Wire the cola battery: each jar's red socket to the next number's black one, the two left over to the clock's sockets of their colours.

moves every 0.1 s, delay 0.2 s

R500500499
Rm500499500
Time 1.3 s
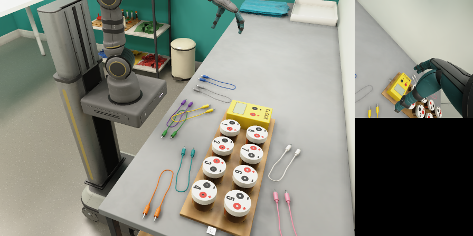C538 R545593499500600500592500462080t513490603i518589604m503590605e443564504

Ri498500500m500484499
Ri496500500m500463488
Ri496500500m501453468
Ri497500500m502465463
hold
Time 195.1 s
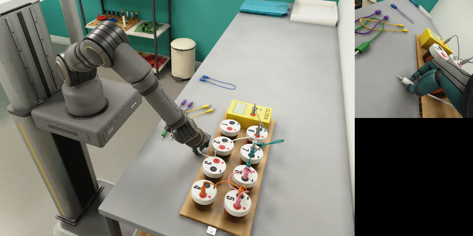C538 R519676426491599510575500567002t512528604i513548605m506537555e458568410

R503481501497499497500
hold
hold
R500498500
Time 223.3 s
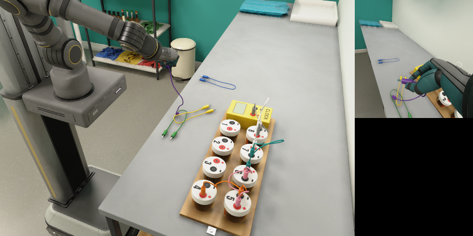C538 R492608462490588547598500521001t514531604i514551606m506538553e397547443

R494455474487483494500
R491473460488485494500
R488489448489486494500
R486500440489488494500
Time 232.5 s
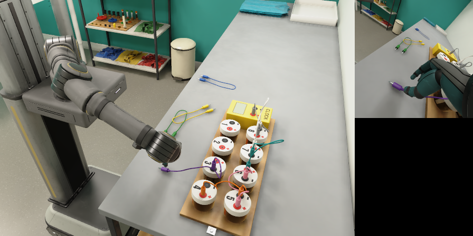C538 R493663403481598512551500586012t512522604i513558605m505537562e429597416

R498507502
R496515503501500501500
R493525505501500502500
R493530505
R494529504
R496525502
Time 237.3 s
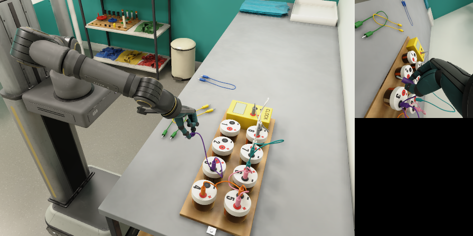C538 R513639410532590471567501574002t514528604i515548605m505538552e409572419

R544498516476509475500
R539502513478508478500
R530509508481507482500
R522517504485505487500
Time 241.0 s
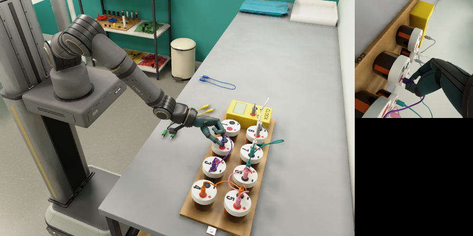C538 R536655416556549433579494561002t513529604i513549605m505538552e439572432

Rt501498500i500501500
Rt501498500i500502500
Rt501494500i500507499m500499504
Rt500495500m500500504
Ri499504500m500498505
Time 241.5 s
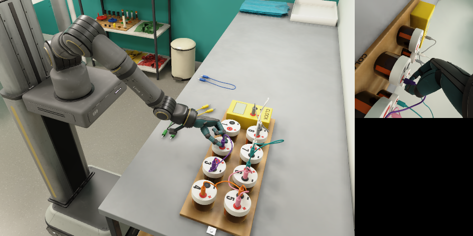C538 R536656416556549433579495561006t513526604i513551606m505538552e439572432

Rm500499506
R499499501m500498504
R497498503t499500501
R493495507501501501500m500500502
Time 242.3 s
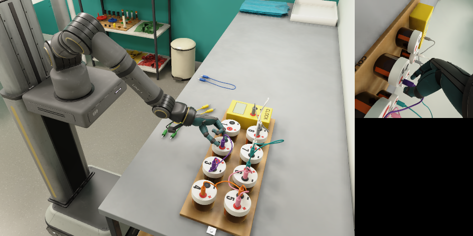C538 R535655418555550433579495561012t513521605i512557606m506536561e439570433

R462487546516517511500e488460539
R464491548520520513500e489463541
R469495546523523514500e491470542
R478498543526524513500
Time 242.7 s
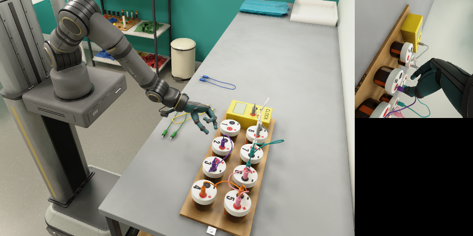C538 R526650429545559433585494552012t513521605i512557606m506536562e436559442

R487501539528525512500
R495501536529525509500
R499501534530525507500
R501501534530525505500
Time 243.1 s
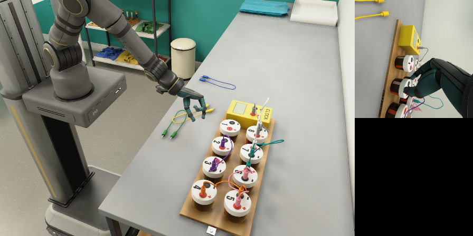C538 R517650443520580443596496529012t513521605i512557606m506536562e434551453

R501502532530525503500
R501503531530525501500
R500505528530525499500
R500506525530525497500
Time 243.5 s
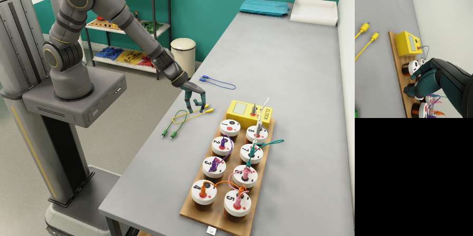C538 R517651454504594467600497502012t513521605i512557606m506536562e435550459

R499507522530525496500
R499509520529524494500e502506485
R498510518528524492500e502509477
R497511517527524489500
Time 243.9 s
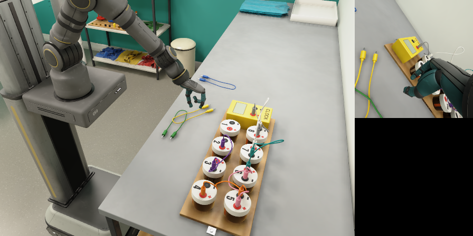C538 R517653463502600498597498474012t513521605i512557606m506536562e436551459

R497511517527524487500
R497511518527524485500
R498510519526525483500
R498510520525525481500
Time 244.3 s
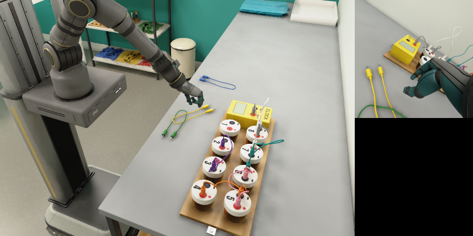C538 R517656470514596523587499451012t513521605i512557606m506536562e437554451

R498511521523524480500
R498514521521522479500
R498518522518520481500
R498522522514517483500e528559489
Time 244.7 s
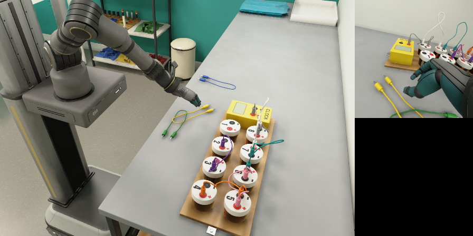C538 R517660476539583540571500430012t513521605i512557606m506536562e439565438

R498525521510513487500
R498522516506509491500
R498514510
hold
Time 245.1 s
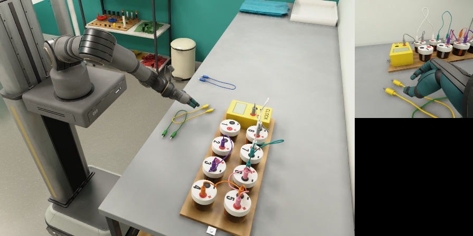C538 R517665483561567542557500418012t513521605i512557606m506536562e447582433

R499502501
hold
hold
hold
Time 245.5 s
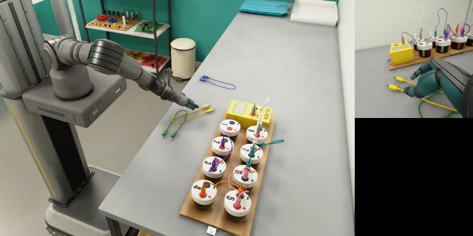C538 R517668486566563541553500415012t513521605i512557606m506536562e450589434

R505502503
R512505508
R520510514
R526514518
R525517517
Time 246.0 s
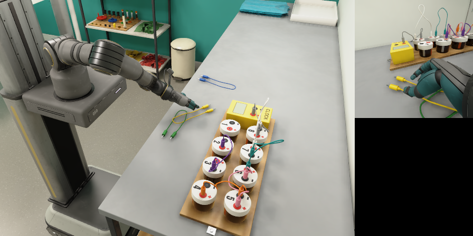C538 R518669486566563541553500415012t513521605i512557606m506536562e451589434

R521519514500501500500
R514519509
R508517505
R504511502
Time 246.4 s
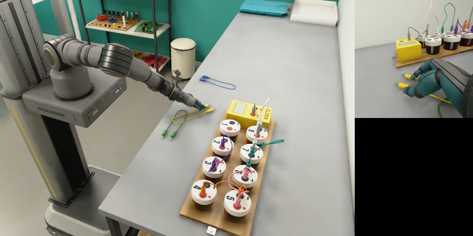C538 R526674491566563541553500415012t513521605i512557606m506536562e456595440

R502506501
hold
hold
Ri500501500
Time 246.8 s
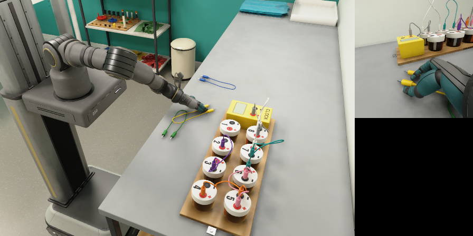C538 R528677492567563540552499415012t514521605i513557605m506536562e458598442

hold
Rt498504500i500498500
Rt498506500i499496500
hold
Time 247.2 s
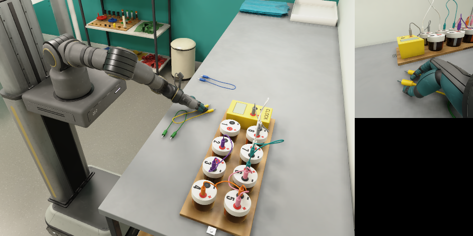C538 R528677492567562540552499415012t515522605i513556605m506536562e458598442

Rt498507499i500495500
R500503501t498506500i500494500
Rt498506500i500494500
Rt498505500i500493500
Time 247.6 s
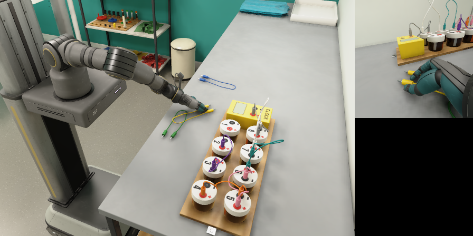C538 R528677492567562540552499415006t514527605i513554606m506536562e458598442

Rt499504498i500494498
Rt499509496i501489496m500500498
Rt500515494i502484493m500500497
Rt500515494i502483493
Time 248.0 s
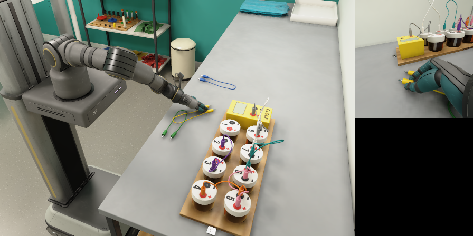C538 R528677492567562540552499415001t514530605i514552607m506536562e458598442

Rt500515494m500500497
hold
Rm500500497
hold
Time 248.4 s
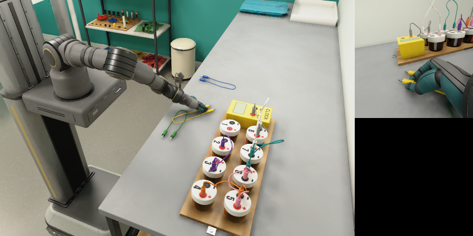C538 R528677492567562540552499415000t514531604i513551606m506537559e458598442

R498500500
R498496500m500500497
R497489499500499502500
R497481497
R497482497t501510497i502488496m500501498e494486493
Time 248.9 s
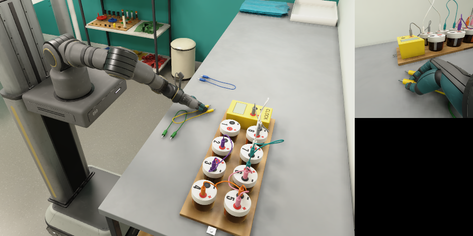C538 R528677493567563540552499415000t514531604i513551606m506537555e458598442

R497488498500500501500t500507498i501492498e496491496
Re498498497
R500498499m500500501
hold
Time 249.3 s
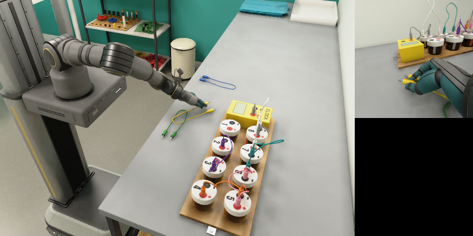C538 R527672492566564541553500415001t513530605i513551606m506538553e456594441

hold
R494485493498499503500
R487470486496499505500
R478454477494498509500
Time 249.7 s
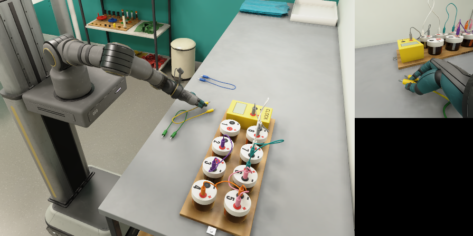C538 R527672492565564540553500415001t513530605i513551606m506538554e456594440

R471448470492497511500e459436484
R467445466491497513500t501509497i502490497e448430487
R466444465490496514500t501511497i502489496m500500499e439428495
R469441468489496516500t501512496i502487495e434426509
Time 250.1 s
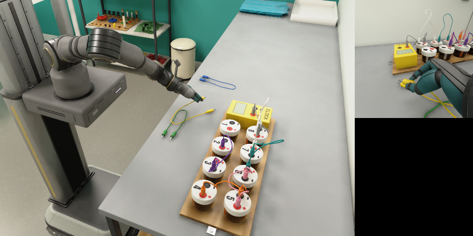C538 R521660485559572538554500416001t513530605i513551606m506538554e450581437

R473438473488496517500t501513495i502486495e432429523
R481434481486495518500t501515494i502485494e436438534
R488430488485495519500t502516494e446454533
R495426496485494519500i503484494e461471524
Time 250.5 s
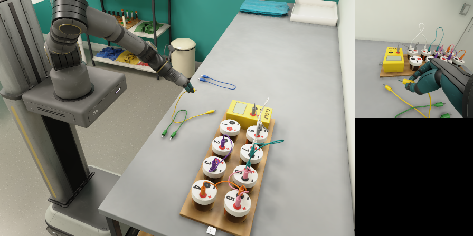C538 R511642476545584531557500418001t514530604i513550606m506538553e431559437

R499423501485494520500e478485513
R501423503485493520500e492493508
R501423503485493520500
R500424503485493519500
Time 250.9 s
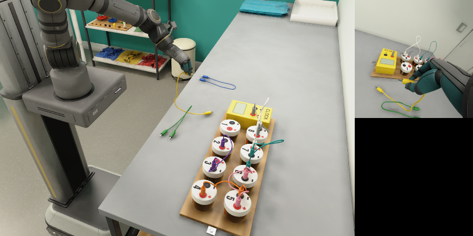C538 R509620473526595518561498421001t514531604i514550606m506538553e417547446

R499427501485493518500
R497435493486494516500
R494447483487494514500
R490464469489495512500
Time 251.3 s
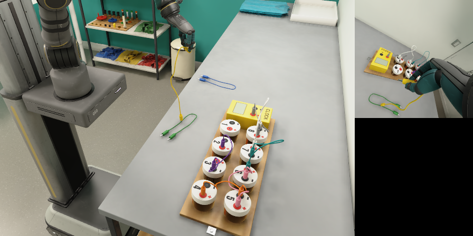C538 R508597473506600504567499426001t514531604i514550606m506538553e418546449

R485479457490495510500
R482492445491496509500
R479500439491497508500
R478504435492497507500
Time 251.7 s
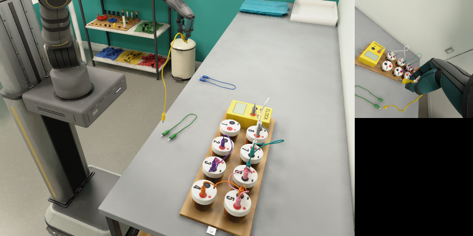C538 R505586464493599493571500430001t514531604i514550606m506538553e418546450

R478506435492497507500
R478507435492497507500
R478508436492496507500
R481514441491496507500
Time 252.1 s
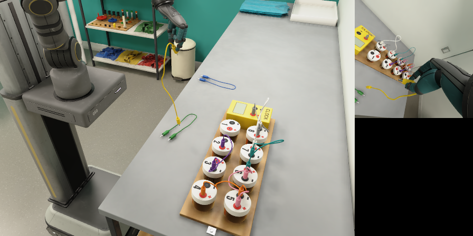C538 R497587445486598484574500432001t514531604i514550606m506538553e411548442

R486520448490495508500e483507489
R493532459489494509500
R499541468488494509500t502514495i502486495
R506550475488493509500t501509497i501490497
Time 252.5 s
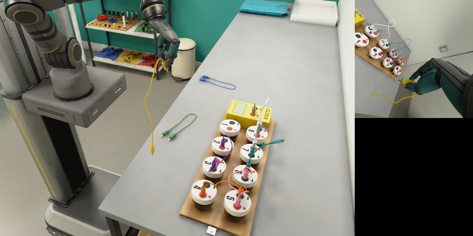C538 R491591427479594475577500436001t514531604i514550606m506538553e404551436

R512555477488492509500t501508498i501492498
R518557475488492508500t501509497i501490497
R523556471489491507500t501511497i501488496
R527555467490491506500t501513496i502487495
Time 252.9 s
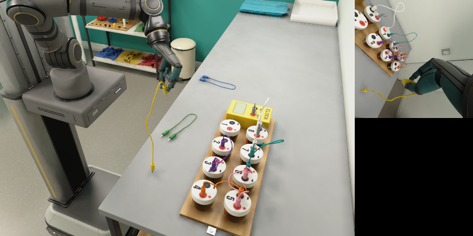C538 R492606418472588461581500441001t514530605i514551606m506538553e406552435

R529554463491491505500t501514495i502485495e534527481
R531553461492491504500t502515494i503484494e533532479
R531552459494492503500t501515494e530536478
R532548458495492502500e528537480
